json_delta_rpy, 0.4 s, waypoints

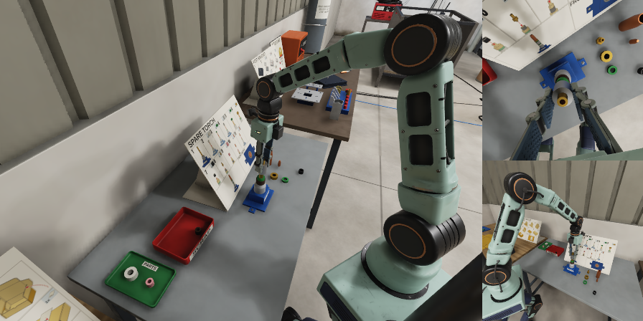R 490 84 174, 1 0 -100, 39 -92 0, 32. Base. Camera -54 491 721, 68 -40 -62, -49 -87 3

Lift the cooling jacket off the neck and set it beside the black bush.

{"arm": {"position": {"x": 3.5, "y": -9.5, "z": 74.4}, "rotation": {"roll": 0.0, "pitch": 0.0, "yaw": 0.3}, "grip": 0.19}, "base": {"forward": 0.1, "left": 0.1, "turn_left": 0.0}}
